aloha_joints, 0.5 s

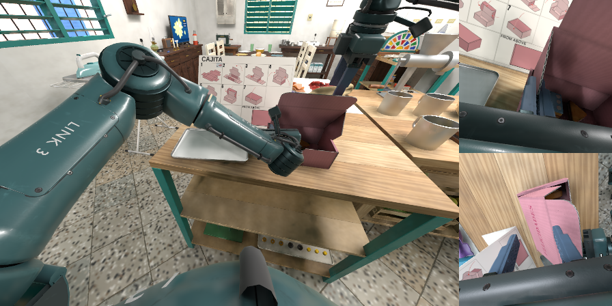R joints 126 26 -113 57 -64 94 -54, 585 -227 1060, 17 0 -99, -98 15 -16, 54. L joints 109 -6 -121 92 30 -80 125, 578 -81 922, 98 -1 -21, 0 -100 7, 2. Torso joints 252. Base. Camera 114 10 1189, 76 9 -64, 12 -99 0
[1.911, -0.109, -2.116, 1.614, 0.516, -1.405, 2.187, 0.01, 2.199, 0.456, -1.969, 0.997, -1.125, 1.646, -0.945, 0.49, 0.252, 0.000, 0.000, 0.000]

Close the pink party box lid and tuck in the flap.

[1.910, -0.109, -2.116, 1.613, 0.515, -1.404, 2.188, 0.03, 2.163, 0.368, -1.961, 0.911, -1.127, 1.670, -0.989, 0.49, 0.252, 0.000, 0.000, 0.000]
